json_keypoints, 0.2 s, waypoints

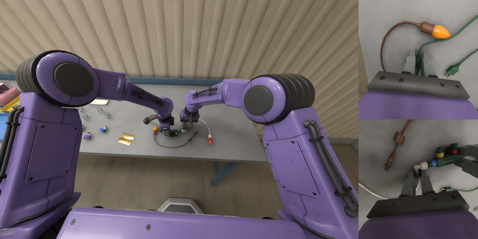R 538 -12 17, -3 16 -99, -13 98 17, 19. L 498 96 15, 0 0 -100, 99 13 0, 19. Camera 126 4 594, 63 3 -78, 5 -100 0
{"right": {"points": [541.3, -31.7, 135.5, 540.7, -31.2, 13.9, 535.6, 7.1, 20.4]}, "left": {"points": [497.5, 95.7, 134.5, 517.2, 98.5, 14.6, 478.5, 93.3, 14.5]}}

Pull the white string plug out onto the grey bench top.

{"right": {"points": [541.4, -31.6, 136.3, 539.5, -21.9, 16.3, 536.9, -2.1, 19.7]}, "left": {"points": [497.5, 95.6, 134.4, 508.0, 97.3, 14.4, 487.7, 94.5, 14.3]}}
